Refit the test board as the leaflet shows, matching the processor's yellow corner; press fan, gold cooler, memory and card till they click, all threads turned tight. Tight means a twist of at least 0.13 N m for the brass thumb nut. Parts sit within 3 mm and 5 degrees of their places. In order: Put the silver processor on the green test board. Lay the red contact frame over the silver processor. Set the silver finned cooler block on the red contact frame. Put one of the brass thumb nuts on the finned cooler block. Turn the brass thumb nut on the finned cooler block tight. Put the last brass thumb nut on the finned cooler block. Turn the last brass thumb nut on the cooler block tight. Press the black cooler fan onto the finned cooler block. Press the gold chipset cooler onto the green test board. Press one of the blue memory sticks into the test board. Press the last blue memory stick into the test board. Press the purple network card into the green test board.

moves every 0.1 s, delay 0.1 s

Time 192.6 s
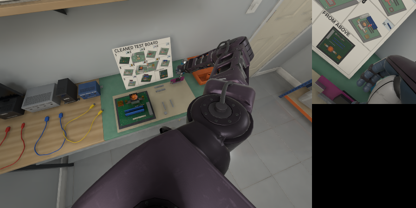C561 R544650395500600500470500596023t512521604i520557605m505557605r492534555l482533550e567558330 E458562

R499500498
hold
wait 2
R499506499
R499513499500499500500
R500516499
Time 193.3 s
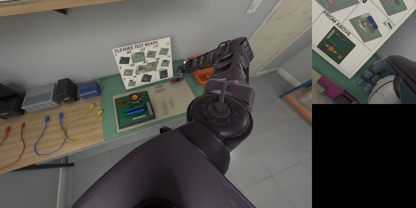C561 R544652395500600500470500596023t512521604i520557605m505557605r492534555l482533550e566560331 E458562

R499515498
R499513498
R499512498
R500507499
hold
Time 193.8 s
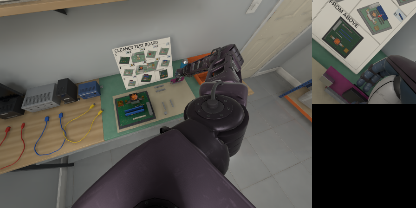C561 R544659395500600500470500595023t512521604i520557605m505557605r492534555l482533550e563565331 E458562

hold
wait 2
Rt500505500i500494500m500495500
hold
Rt500505500i500494500m500495500
Rt500504500i500494500m500495500
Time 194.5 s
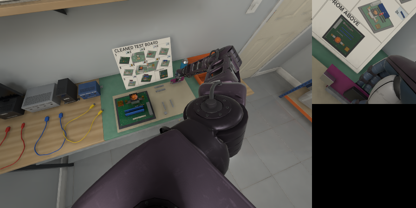C561 R545660395500600500470500595014t512526604i520552606m505552605r492534555l482533550e563566331 E458562

Rt500504500i500494500m500495500
Rt500502500i500499500m500495500
Rt500504499i499497499m500499499
Rt501511496i498494497m500496497r500500499l501500499
Rt502517494i498490496m500493496r500500497l501500498
Rt502518493i498490496m499492496
R499498498l500500498
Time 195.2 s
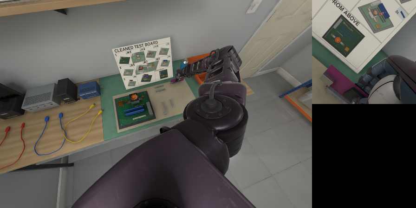C561 R545660395500600500470500595008t513528604i520549605m506549605r492534553l483533548e563566331 E458562

R499493498r500500498l500500498
R499486498r500500498
R497482496500503500500r500500498l500500498
R495483492499506500500
R490488487499511500500r500500498l500501498
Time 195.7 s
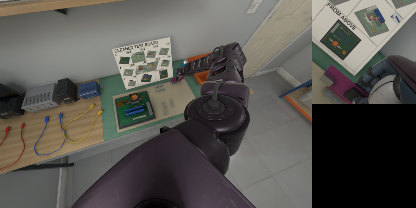C562 R544654395500600500472500596008t512529604i520549605m504549605r492534550l482533546e567561329 E458562

R485492483500516500500
R481494479501523500500
R477495475501528500500r499501499l500501499
R474495473500530500500
R473496472500531500500
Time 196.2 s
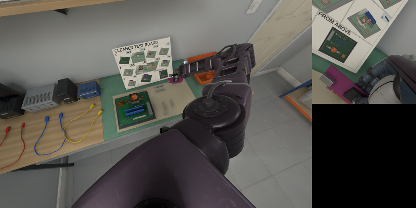C561 R535651385500600500509500600008t512529604i520549605m504549605r492534548l482535544e570561328 E458562

R474496471500531500500
R474496471499531500500r500501499l500500499
R474496471499531499500
R473497470498531500500e467504516
R475498474499527500500e458488522
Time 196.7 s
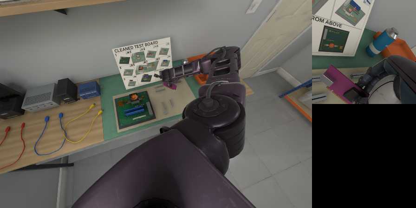C561 R522649371500600500559500581008t512529604i520549605m504549605r491535547l482535543e559566333 E458562

R481497480499523499500e456478522
R485496483499520499500e458477518
R483496480499523499500e457481514
R479495476500528499500e454485511
R475495473500531499500e452487508
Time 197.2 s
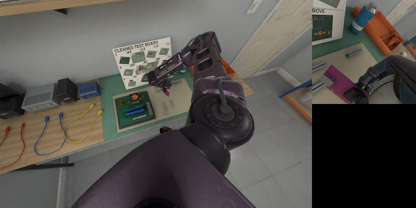C561 R514648361499600500584501554008t512529604i520549605m504549605r491535547l482535543e542558340 E458562

R474495472499532499500t501516494r500501499e457491504
R474495472499532500500e464494501
R474495471499532500500e469496499
R474495471499532500500e471496499
R473495471499532500500e472494498
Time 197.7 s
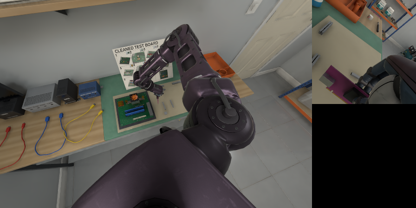C561 R502646348500600500600500503008t512529604i520549605m504549605r492536547l482535542e523555342 E458562

R473495472500532500500e477496497
R473494472500533501500
R474495471500532501500
R474496471500532500500
R474496472499532500500
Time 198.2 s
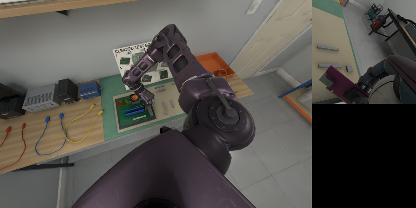C561 R487644332500600501583500445008t512529604i520549605m504549605r492536547l482535542e512555341 E458562

R473495472499532501500
R474497473500531501500
R476500474500529501500
R480509478500524501500
R485520483500518501500
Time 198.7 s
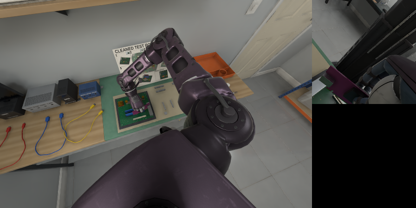C561 R475643319501600500544500410008t512529604i520549605m504549605r492536547l482535542e511558340 E458562

R490525489500512501500
R494521494500507501500
R498512497
R499505499
R500501499
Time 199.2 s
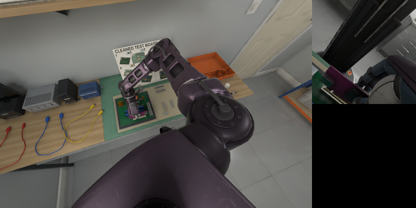C561 R471653315500600500530500405008t512528604i520549605m504549605r492536547l482535542e509564339 E458562

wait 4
R500499499
hold
R500499499
hold
R500499499
hold
R500500499500500499500
R500501499501501498500
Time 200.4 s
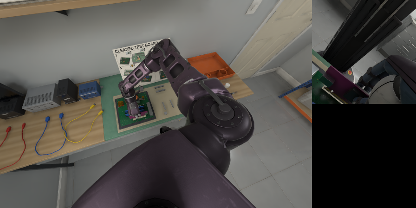C561 R471653315500600500530500405008t512528604i520549605m504549605r492536547l482535542e510564339 E458562

R500503498501502498500
hold
R500502499
R500501499
R500502499
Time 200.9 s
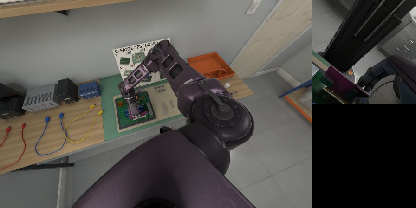C561 R471654315502600501529500404008t512528604i520549605m504549605r492536547l482535542e509565338 E458562

R500503499
R500504499
R500505498
R500506499
R501505499
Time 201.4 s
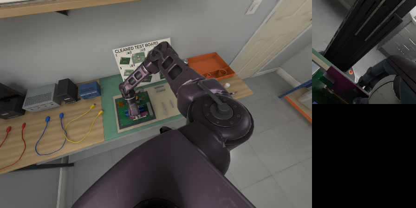C561 R471656315502600500529500404008t511528604i520549605m504549605r492536547l482535542e508566338 E458562

hold
hold
hold
R500505500t503521492i498488496m500491496r500500501l500500501
R500508500t506533482i497482492m500484492
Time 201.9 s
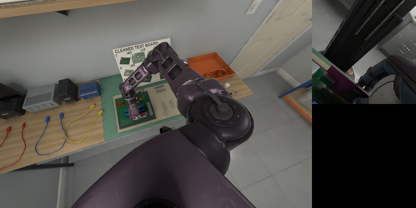C561 R471656315502600500529500404008t511528604i520548605m504549604r492536547l481535543e508567338 E458562

R500509500t507540475i496478489m500481489
R501510501i496477488m500481489
R499510501t508539475r500500499
R499510501i496477488
R500507500
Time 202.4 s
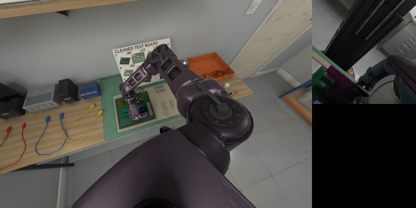C561 R471658316502600500529500404006t512529603i520548605m505549604r492536547l481535543e507568338 E458562

R500503500
R500500500
R500497499
hold
hold
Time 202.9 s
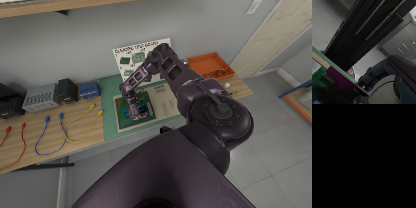C561 R471657315502600500529500404007t512529604i520548605m505549604r492536547l482535543e508567338 E458562

Rt507539474m499480488l501500499
hold
R500498499
Rt503523490i498488495m499489495
Rt500499500i500499500m499500500l500500501
Rt500498500i500502500m500502500
Rt500496500i500504500m500504500
Rt500495500i500507500m500506500r500500501l500499501
Ri499506499m500506500r500498505l500499503
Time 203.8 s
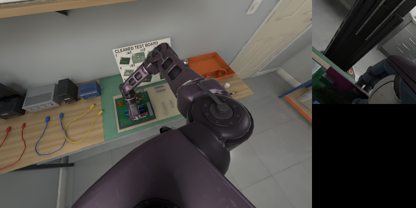C561 R471656315502600500529500404016t512525604i521553606m505553605r492536547l482535543e508567338 E458562

Rt501498500i499503499m501502500r500499504
Rr500498504l501498503
R500498498r500499504l501499504
R500494499r500499504
R500489499r500500503
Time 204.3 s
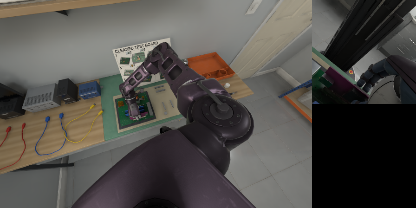C561 R471656315502600501529500404020t513523604i520556605m506555605r492533554l482533549e508566338 E458562

R500484499l500500501
R500485498t500500501i500500501
R500491499
R500498499500500499500
hold
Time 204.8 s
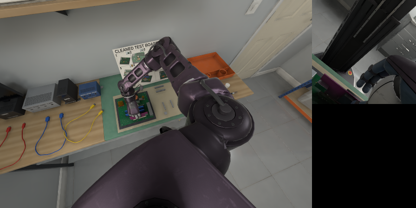C561 R471650315502600501529500404020t513523605i520556606m506555605r492534555l482533550e510563339 E458562

hold
R503488500501500500500t500495500i500505500m500506501
R509477503503500501500t500490500i500510500m500510501
R522476510507500501500m500509500e531478509
R535482516511500501500e544486507
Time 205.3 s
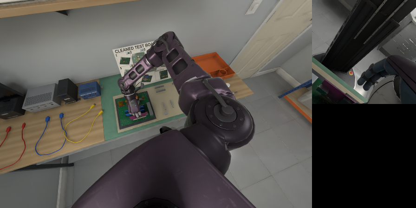C561 R474645317501600504529503404033t513516605i520562606m506562606r492534555l482533550e512559340 E458562

R542486520513500501500e551489504
R544487522514500501500e552487501
R545489521514500501500e553491497
R544488521514500501500
R545488522515500501500
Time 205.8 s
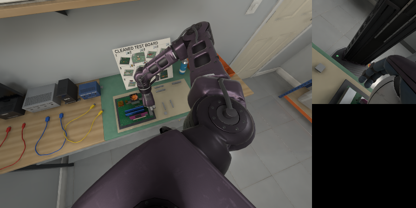C561 R498637330499596529528528408040t512513605i520566606m506565605r492534555l482533550e542552341 E458562

R545488523515500501500
R545489522515500501500
R542490521514500501500
R527493512509500500500
hold
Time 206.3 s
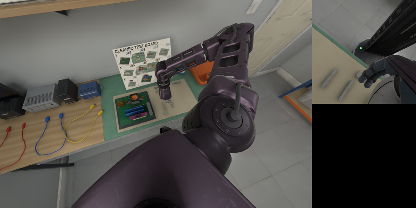C561 R518632341496587550527549417040t512513605i520566606m506565605r492534555l482533550e566549332 E458562

hold
R498500500
hold
hold
R500500499
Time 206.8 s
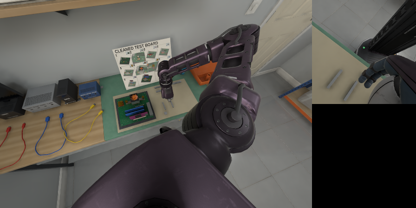C561 R518632341497586550527549417040t512513605i520566606m506565605r492534555l482533550e566549332 E458562

hold
hold
hold
hold
hold
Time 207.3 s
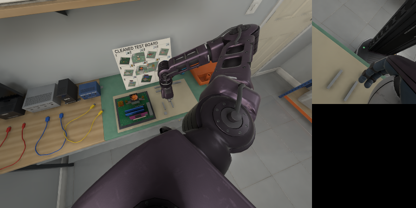C561 R518632341497586550527549417040t512513605i520566606m506565605r492534555l482533550e566549332 E458562

hold
hold
hold
hold
hold
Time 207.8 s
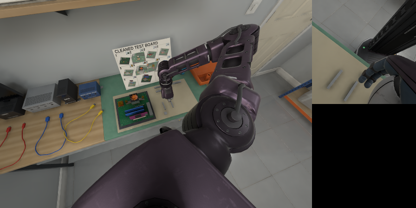C561 R518632341497586550527549417040t512513605i520566606m506565605r492534555l482533550e566549332 E458562

done
